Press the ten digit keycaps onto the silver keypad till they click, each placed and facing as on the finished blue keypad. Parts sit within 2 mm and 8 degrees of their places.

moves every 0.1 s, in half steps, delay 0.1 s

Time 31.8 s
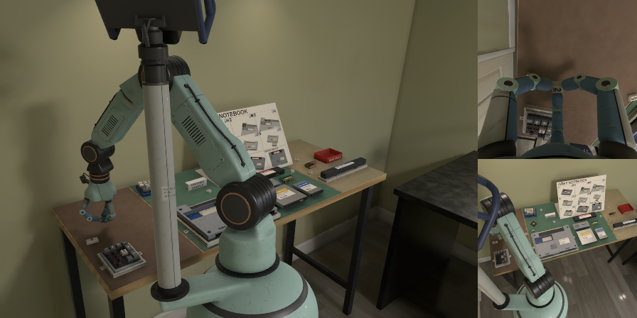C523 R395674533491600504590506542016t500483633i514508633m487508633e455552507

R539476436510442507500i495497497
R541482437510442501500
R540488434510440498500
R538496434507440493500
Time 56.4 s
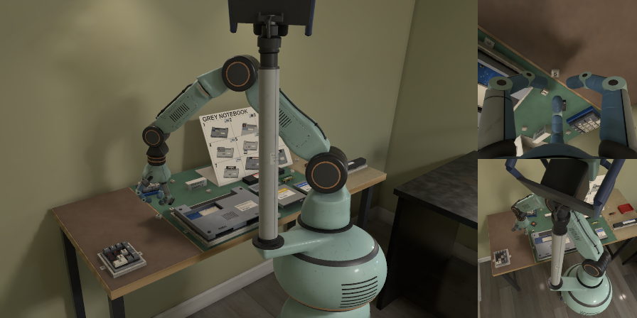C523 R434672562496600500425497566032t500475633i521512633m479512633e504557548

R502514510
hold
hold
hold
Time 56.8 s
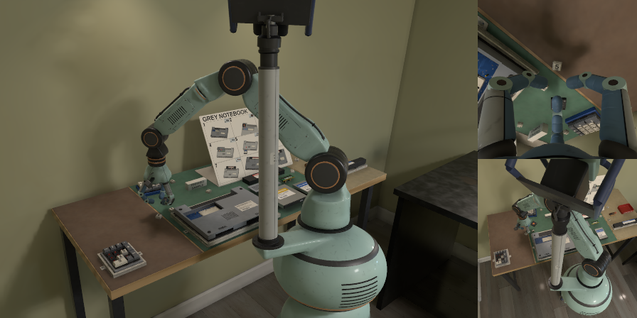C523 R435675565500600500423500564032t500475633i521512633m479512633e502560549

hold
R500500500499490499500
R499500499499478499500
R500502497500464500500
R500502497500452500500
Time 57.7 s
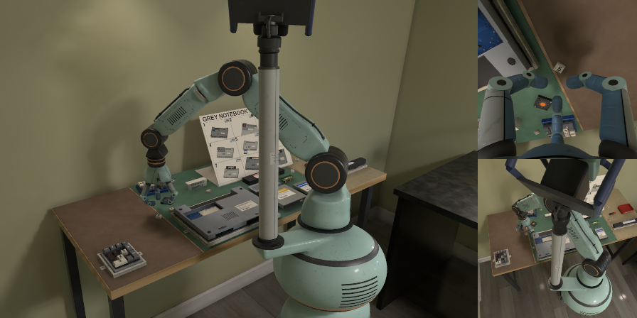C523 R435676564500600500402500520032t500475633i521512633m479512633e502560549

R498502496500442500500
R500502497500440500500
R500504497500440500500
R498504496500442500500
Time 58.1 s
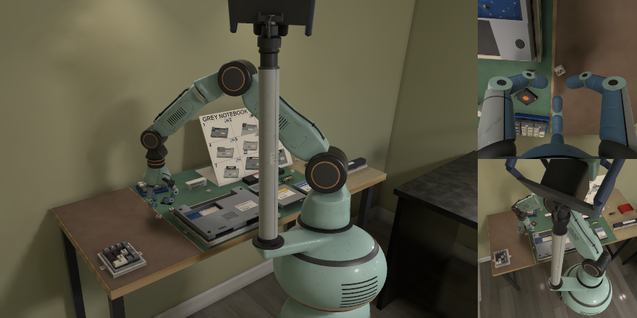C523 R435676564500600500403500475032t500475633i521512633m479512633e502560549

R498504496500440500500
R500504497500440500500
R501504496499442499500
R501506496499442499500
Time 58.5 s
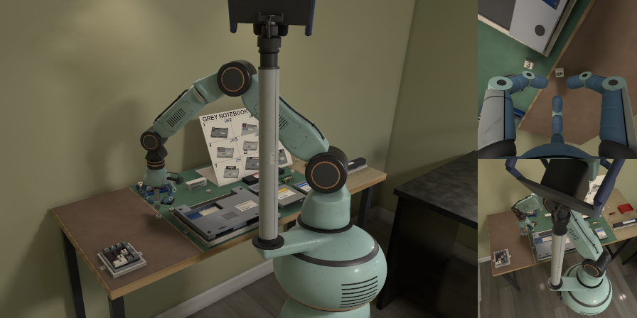C523 R435677563500600500424500435032t500475633i521512633m479512633e501560549

R500508497500442500500
R500510497500444500500
R500514497500458500500
R500520497500472500500
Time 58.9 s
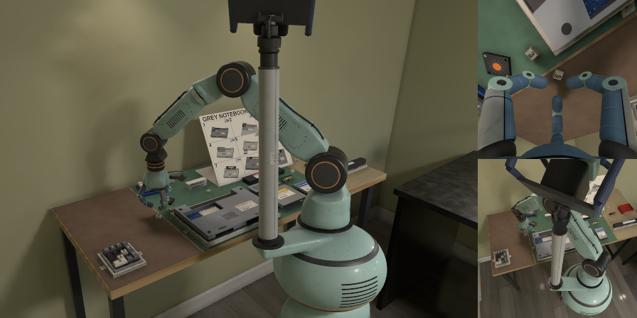C523 R435678562500600500458500409032t500475633i521512633m479512633e500561548

R499528499500486500500
R500532500
R500532500
R500528500
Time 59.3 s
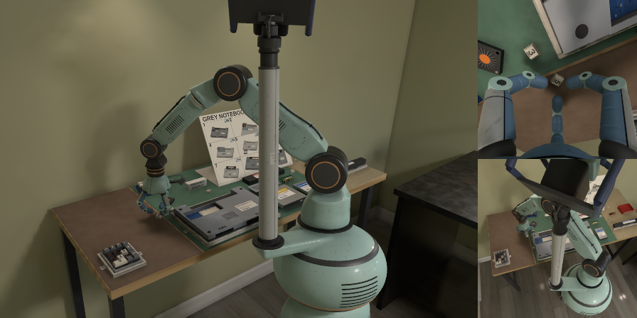C523 R435684562500600500471500404032t500475633i521512633m479512633e498564549

R500516500
hold
hold
R500500500
hold
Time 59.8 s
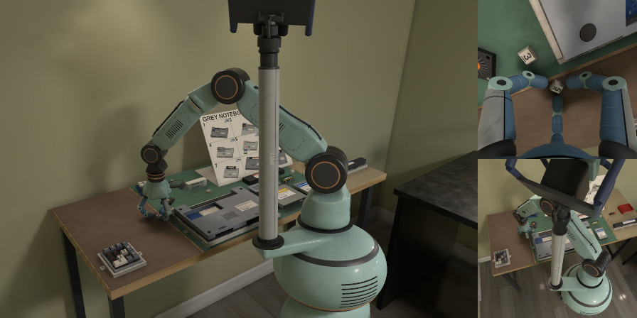C523 R435688562500600500470500404032t500475633i521512633m479512633e497566549

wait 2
Rt500506500i496498500m504498500
R500502500
Ri495497500m504498500
Rt500504500i495497500m504497500
Rt500503500i496497500m504497500
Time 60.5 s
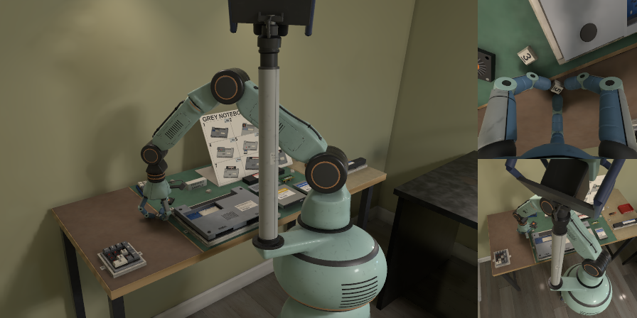C523 R435688562500600500470500404023t500481633i517510633m482510633e497567549

Rt500503500i495497500m504497500
Rt500504500i499500500m501500500
Rt500500499i498500499m502500499
Rt500501498i496498497m505498497
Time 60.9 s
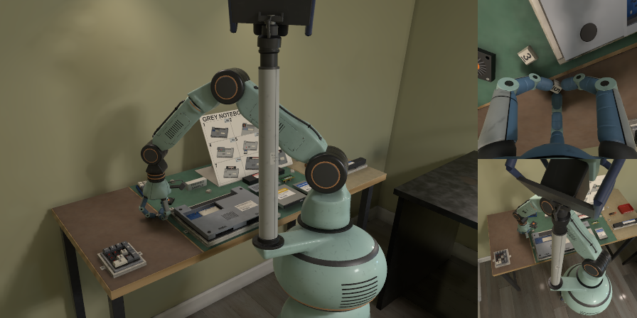C523 R435688562500600500470500404017t500484633i514507634m485508633e497567549

Rt500502498i494496496m506497496
Ri494497496
Rt500502499
hold
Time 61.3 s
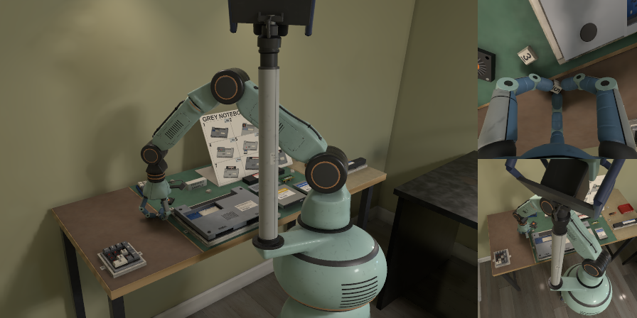C523 R435688562500600500470500404016t500484632i514507633m485508633e497567549

hold
R499482499501500501500
R500464494500504503500
R496452478499520507500
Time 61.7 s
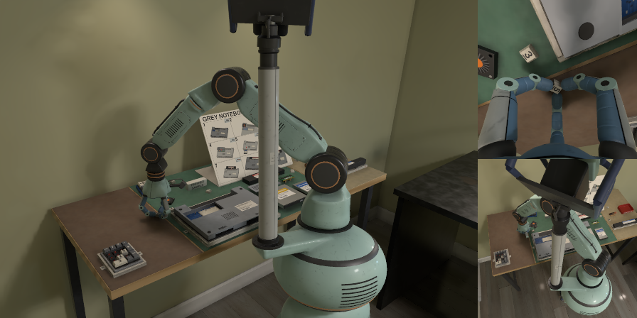C523 R435686561499600500470500405016t500484632i514507633m485508633e497566549

R489448461499538513500
R487458448498550517500
R486472444495554520500
R486478444493554520500
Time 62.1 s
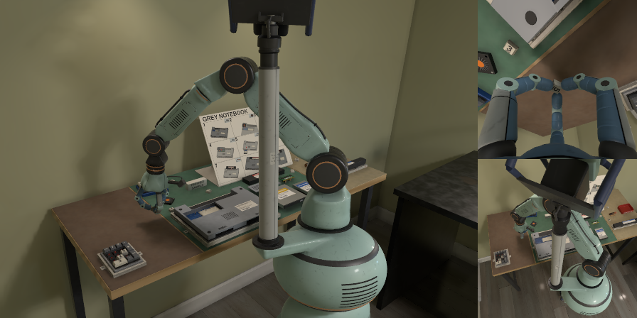C523 R432676552489599501443494418016t500484632i514507633m485508633e503557545

R486480444490556520500
R486482441488556519500
R484484440487556515500
R484486440485556511500
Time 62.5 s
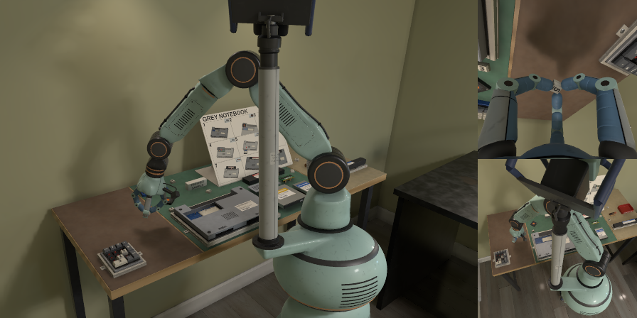C523 R429672540475597501417479449016t500484632i514507633m485508633e506552538

R483490439485558508500
R483494441483556504500
R483496441482556500500
R481500440481558494500
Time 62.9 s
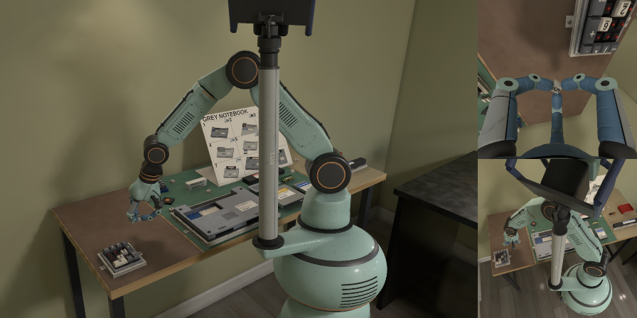C523 R425670527471596502405472491016t500484632i514507633m485508633e506551532

R481502440485556489500
R483506441486556485500
R483508441488556484500
R481510443489556482500
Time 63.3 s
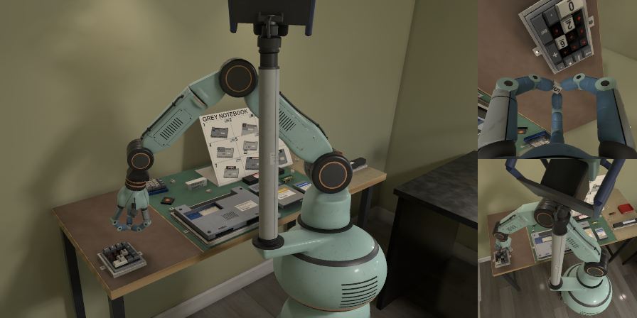C523 R421670513481598502408482535016t500484632i514507633m485508633e501555525

R480512444490554481500
R483514447492552482500
R486518453495546485500
R490522467498532490500
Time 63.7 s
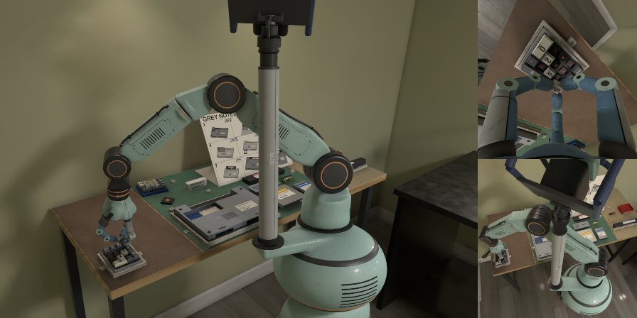C523 R417673501496600500428497570016t500484632i514507633m485508633e493564518

R493524481500518494500
R497516495500508497500
hold
hold
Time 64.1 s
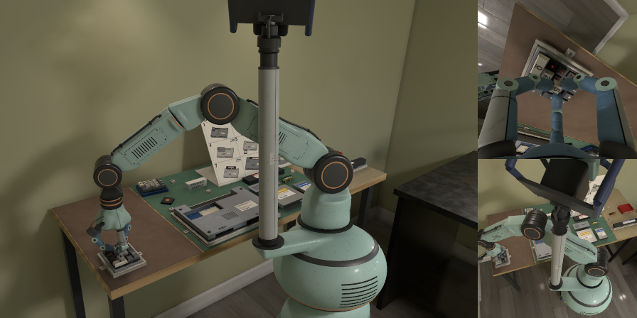C523 R416677498500600500438500578016t500484632i514507633m485508633e489571515

hold
hold
R500500500
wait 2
R500506500i494498496m505498497
R500514500500498500500m504498498
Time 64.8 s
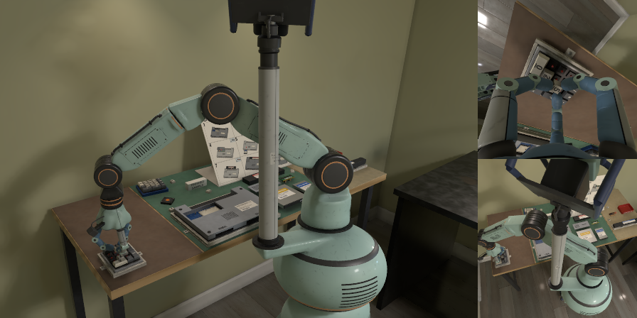C523 R416677498500600500438500578016t500484632i514507633m485508633e489571515

R500516500t500501500
R499514501i495499497m504499498
R499508501
R500502500t500501499
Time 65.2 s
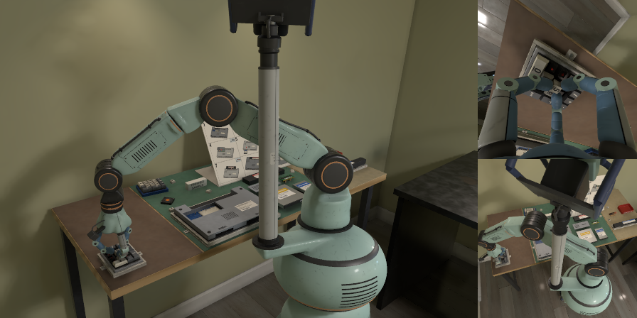C523 R416680498500600500437500578016t500483633i514507633m485507633e488572515

hold
hold
hold
Ri496499498
hold
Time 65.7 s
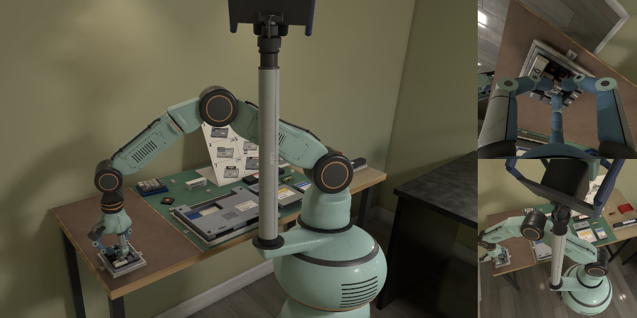C523 R416680498500600500437500578017t500483632i514507633m485507633e488573515

hold
Ri498499499m502500499
Rt500500501i499500500m500499500
Rt500498500i502501500m498501500
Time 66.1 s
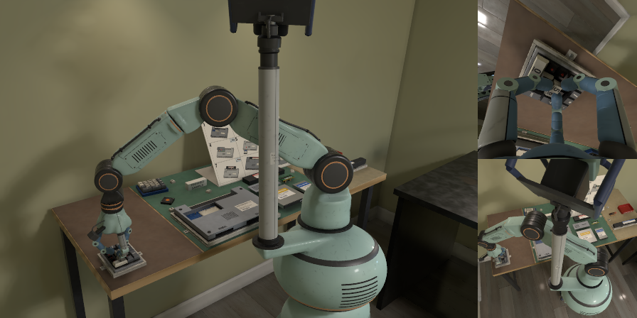C523 R416680498500600500437500578017t500483632i514507633m485508633e488573515

hold
hold
Ri501501500m500501500
hold
hold
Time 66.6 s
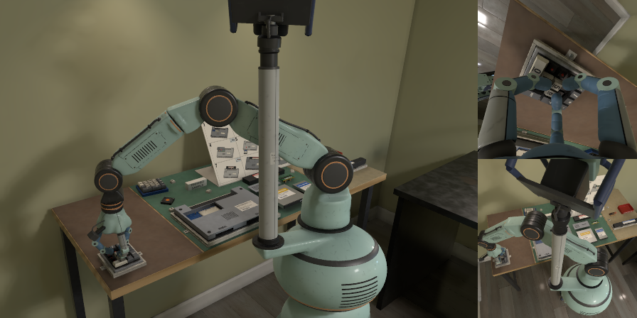C523 R416680498500600500437500578021t500482632i516509633m484509633e488573515

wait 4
R501494499t500505501i495497500m505498500
R501490499
Rt500505500m505498500
Rt500505499i495497499m505497499
Rt500505500i495497500m505497500
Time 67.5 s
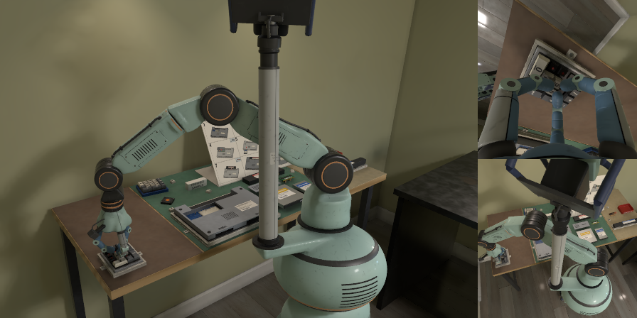C523 R416679498500600500437500578011t500486633i512506633m488507633e488572515

Rt500504500i495497500m505497500
R500502500t500504500i495498500m504497500
R500504500t500505500i496498500m505497500
R500504500t500502498i496498497m503498497
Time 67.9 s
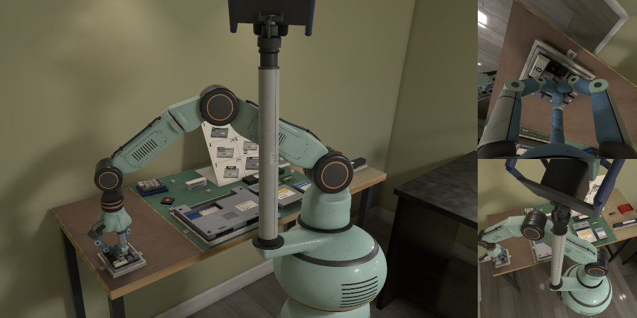C523 R416679498500600500437500578001t500491633i507504633m493504633e488572515

R500506500t500503498i495497497m505498497
R500508500t500503497i495497496m505497496
R500508500t500504498
R501514501
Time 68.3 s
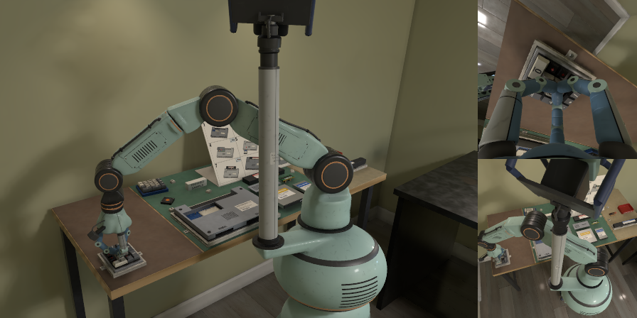C523 R416680498500600500437500578000t500492633i506503633m493504633e488572515

R501518501
R501522499t500509494i488494491m512494491
R501526499t500514490i481490484m519490484
Rt500516488i478488480m522488480
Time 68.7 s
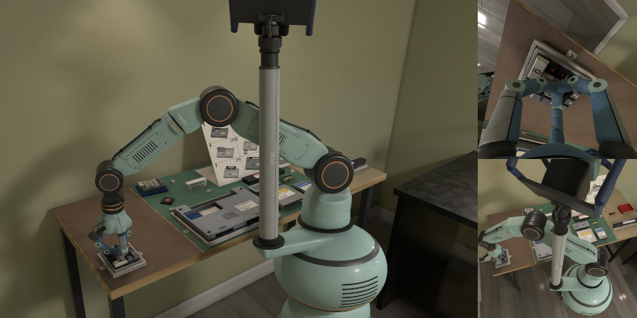C523 R416681498499600500437499578000t500493632i507503632m493503632e488573515

Rm520488482
Rt500515490i479488482
hold
R501520501t500514490i480488482
R501504501t500507494i487493489m512493489
R503484505500502500500t500493501i503502498m497502498
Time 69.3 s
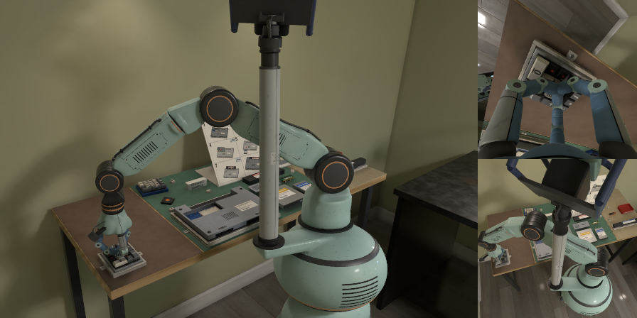C523 R416681498499600500437499578000t500494631i506503632m494503631e488573515

R513462530499510507500t500485502i514508501m486508501
R526446558499520516500t500484502i515509501m485509501
R534456582498530523500t500487502m488507502
R539474594499536526500t500494500
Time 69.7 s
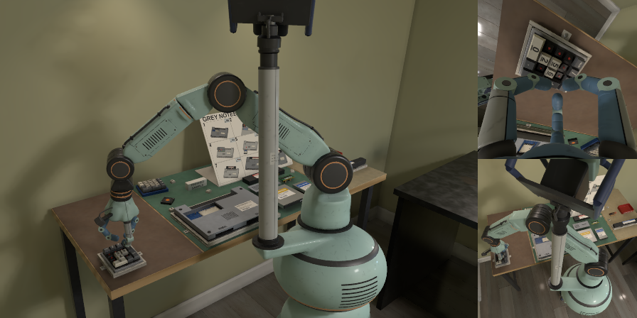C523 R420673506491600500446495584024t500480633i517510632m483510632e493564519

R542484600497538524500
R542488603494538522500
R539494603494538513500
R539498603492536506500
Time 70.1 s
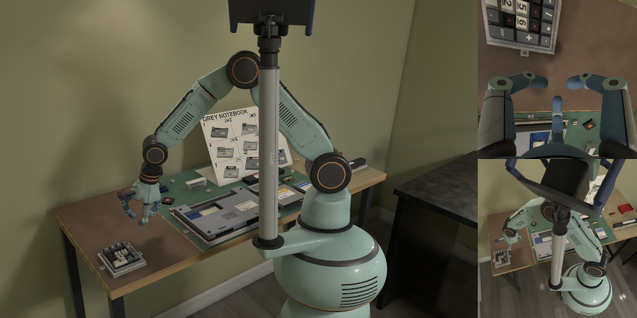C523 R428670529474597502474491596032t500476633i521512632m479512632e506551531

R538504604491536498500
R538508604491538489500
R538514601492538479500
R535520602492538474500
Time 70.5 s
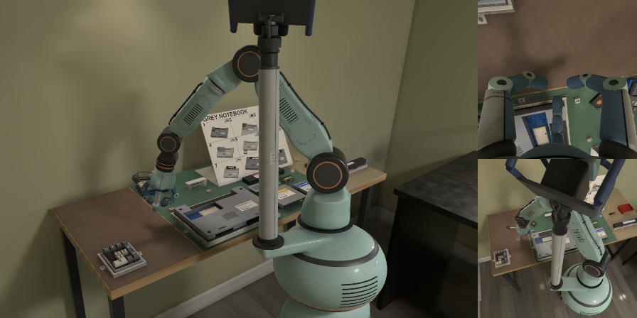C523 R437671551479598502502499600032t500476633i521512632m479512632e512548542

R532522596494536473500
R530522586497532476500
R522524560499522483500
R512524532500512492500
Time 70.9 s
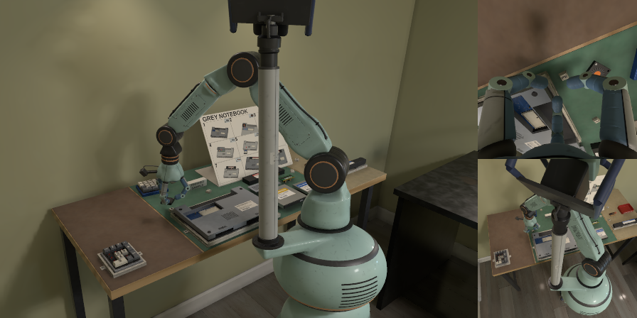C523 R445675571497600500527501596032t500476633i521512632m479512632e509554552

R505516512501506496500
hold
hold
hold
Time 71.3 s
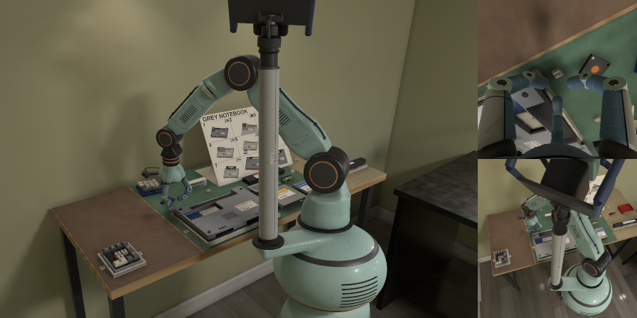C523 R446678574500600500531500595032t500476633i521512632m479512632e507557554

hold
hold
R497514500
R494526500
R494534500499500499500
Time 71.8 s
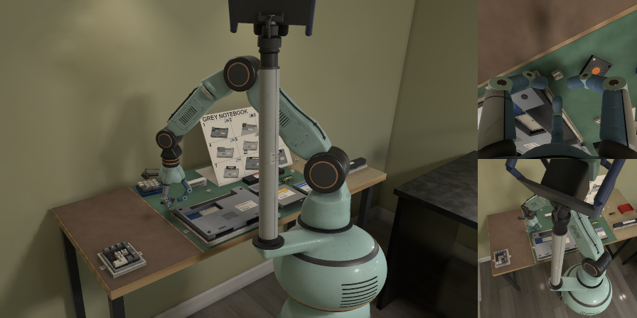C523 R446680573500600500530500595032t500476633i521512632m479512632e506558554

R497536500
R500532500
R500522500
R500512500
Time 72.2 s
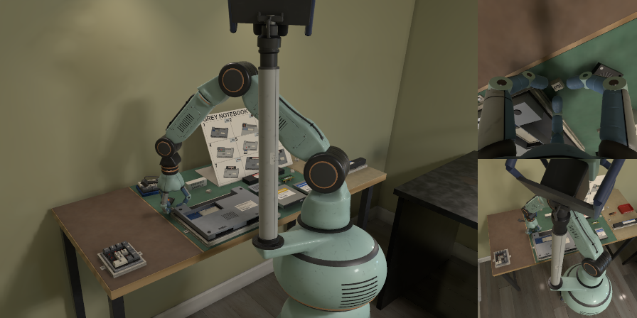C523 R445687573501600500530500595032t500476633i521512632m479512632e503562556

R500504500
hold
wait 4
Rt500506500i496497500m504498500
hold
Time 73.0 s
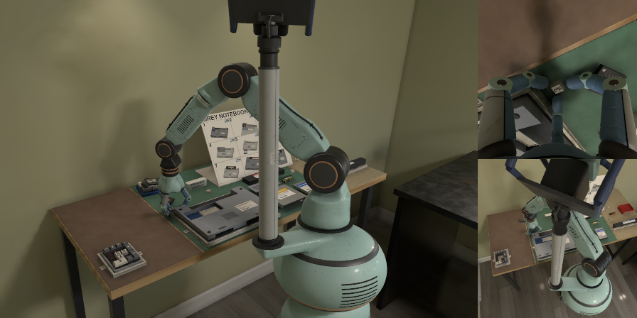C523 R445688573500600500530500595032t500476633i521512632m479512632e502563556

Rt500506500m504498500
Rt500504500i496498500m504497500
Rt500503500i496498500m504497500
Rt500503500i496498500m504497500
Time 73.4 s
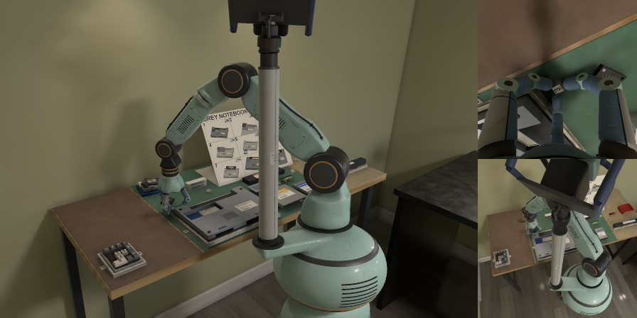C523 R445688573500600500530500595020t500483633i516509633m484509632e502563556

Rt500499500i496498500m502499500
Ri496498500m499500500
Rt500501499i499500499m501499499
Rt500504498i497498497m504498497
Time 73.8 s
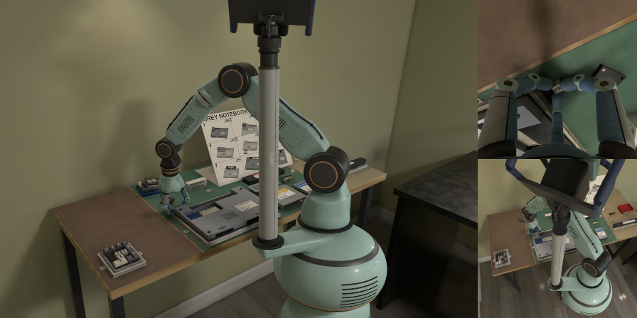C523 R445688573500600500530500595017t500483633i512507633m485508633e502563556

Ri498499498
Rt500503498
hold
R500498500
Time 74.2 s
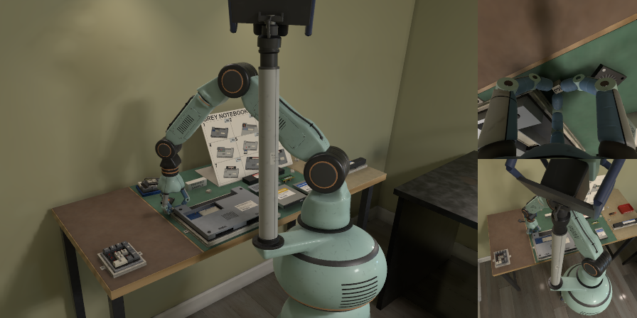C523 R445688573500600500530500595016t500483633i513507632m485509633e502563556

R500482497501498501500
R498464493500492503500
R493454478500474506500
R489452461502456510500
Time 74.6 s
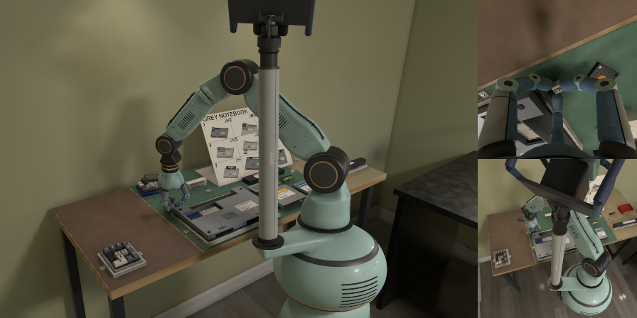C523 R445683572499600500525500597016t500483633i513507632m485509633e504561555

R487462451503446511500
R487476448505442512500t500503498i497498498m505497497
R486484447506440514500t500504498i496498498m505496497
R486484447508440512500m506496497
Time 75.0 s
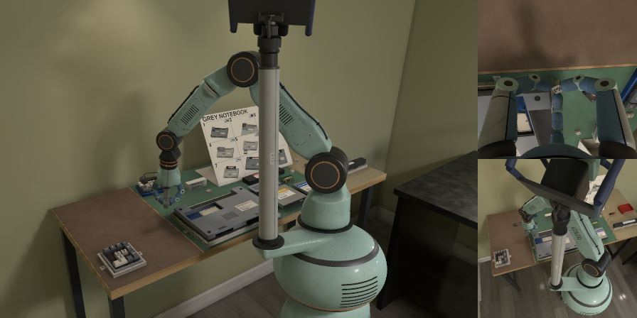C523 R441676561489599501484497599016t500483633i513507632m485509633e508553549

R487484448511442512500
R487486448511442512500
R486486447510442509500m506496496
R486488447512442508500
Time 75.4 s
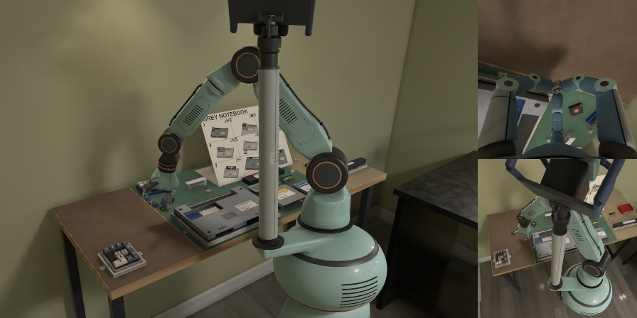C523 R438672550479598502443486581016t500483633i513507632m485509633e511549543

R486490444513440506500
R486492447516442503500
R484492446517440502500
R484494446514440499500
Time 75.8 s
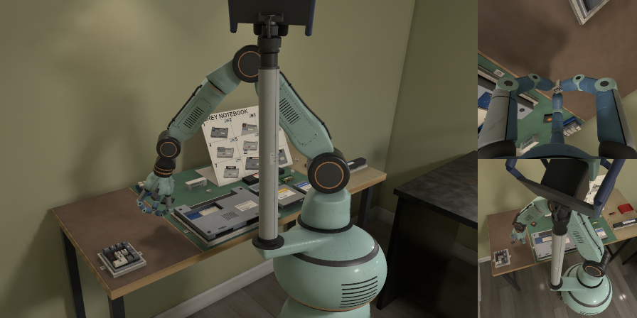C523 R435670538475597503414476546016t500483633i513507632m485509633e511548537

R486498447514442496500
R484500446514442496500i497499498m505497496
R484500446514442494500t500503498i498499499m505497497
R483502447512440489500
